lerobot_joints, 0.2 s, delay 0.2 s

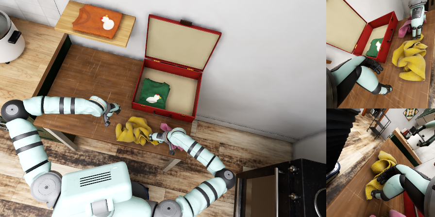R joints 66 65 -69 113 109 -52 -18, 434 -122 841, 0 1 -100, 9 100 1, 26, tips 13 20 104, 18 59 105, 3 59 105. L joints 105 69 -87 120 104 -71 67, 468 127 983, -18 10 -98, -85 49 20, 44, tips 13 -11 105, 17 -68 105, 3 -68 106. Torso joints 211. Base. Camera 119 -89 2036, 40 -2 -92, 23 -97 12
{"right_j1.pos": 66.1, "right_j2.pos": 65.0, "right_j3.pos": -69.2, "right_j4.pos": 112.8, "right_j5.pos": 109.1, "right_j6.pos": -52.2, "right_j7.pos": -18.3, "right_grip.pos": 33, "right_thumb_x.pos": 12.6, "right_thumb_y.pos": 19.8, "right_thumb_z.pos": 104.4, "right_index_x.pos": 17.7, "right_index_y.pos": 58.6, "right_index_z.pos": 105.2, "right_middle_x.pos": 3.2, "right_middle_y.pos": 58.8, "right_middle_z.pos": 105.0, "left_j1.pos": 105.5, "left_j2.pos": 68.9, "left_j3.pos": -87.4, "left_j4.pos": 119.5, "left_j5.pos": 103.6, "left_j6.pos": -70.7, "left_j7.pos": 66.8, "left_grip.pos": 55, "left_thumb_x.pos": 12.5, "left_thumb_y.pos": -11.1, "left_thumb_z.pos": 104.5, "left_index_x.pos": 17.5, "left_index_y.pos": -67.6, "left_index_z.pos": 105.3, "left_middle_x.pos": 3.2, "left_middle_y.pos": -67.6, "left_middle_z.pos": 105.6, "t1.pos": 210.8, "forward.pos": 0.0, "left.pos": 0.0, "turn_left.pos": 0.0}

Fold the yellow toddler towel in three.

{"right_j1.pos": 66.9, "right_j2.pos": 64.5, "right_j3.pos": -69.7, "right_j4.pos": 112.9, "right_j5.pos": 108.5, "right_j6.pos": -52.7, "right_j7.pos": -16.7, "right_grip.pos": 52, "right_thumb_x.pos": 12.6, "right_thumb_y.pos": 11.7, "right_thumb_z.pos": 104.5, "right_index_x.pos": 17.7, "right_index_y.pos": 65.6, "right_index_z.pos": 105.2, "right_middle_x.pos": 3.3, "right_middle_y.pos": 65.8, "right_middle_z.pos": 105.0, "left_j1.pos": 105.5, "left_j2.pos": 68.9, "left_j3.pos": -87.4, "left_j4.pos": 119.5, "left_j5.pos": 103.6, "left_j6.pos": -70.7, "left_j7.pos": 66.8, "left_grip.pos": 55, "left_thumb_x.pos": 12.7, "left_thumb_y.pos": -10.8, "left_thumb_z.pos": 104.5, "left_index_x.pos": 17.4, "left_index_y.pos": -67.9, "left_index_z.pos": 105.3, "left_middle_x.pos": 3.2, "left_middle_y.pos": -67.7, "left_middle_z.pos": 105.6, "t1.pos": 210.8, "forward.pos": -0.1, "left.pos": 0.0, "turn_left.pos": 0.0}
